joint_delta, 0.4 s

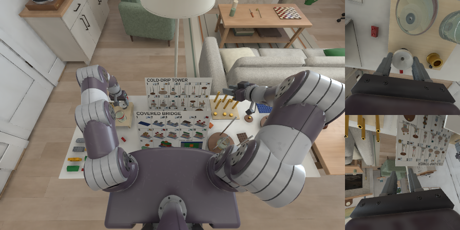R joints 37 -12 69 87 80 46 -132, 455 -286 1058, 66 39 -64, -50 87 1, 32. L joints 19 72 6 69 0 33 -19, 528 345 808, 0 0 -100, 0 100 0, 53. Torso joints 769. Base. Head 0 62. Camera 7 1 1626, 47 0 -88, 0 -100 0

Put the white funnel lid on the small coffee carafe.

L437366532629497477570491 B500500500
